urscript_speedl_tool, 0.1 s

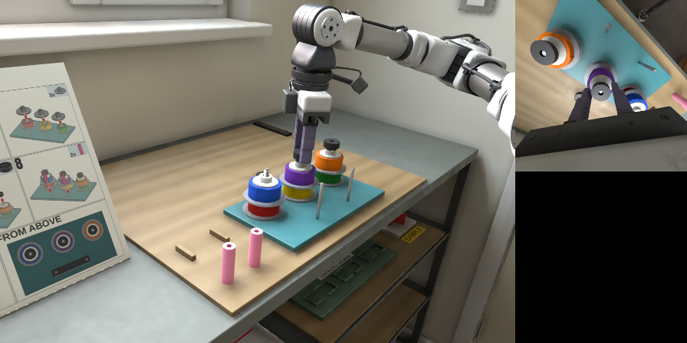R 104 295 751, 0 100 0, 16 0 -99, 37. Base. Camera 404, 3 41 91, 100 -7 0

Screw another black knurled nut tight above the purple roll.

speedl(in_tool([0.000, 0.000, 0.000, 0.00, 0.00, -0.23]), a=5)
rq_move(204)
set_base([0.000, 0.000, 0.00])
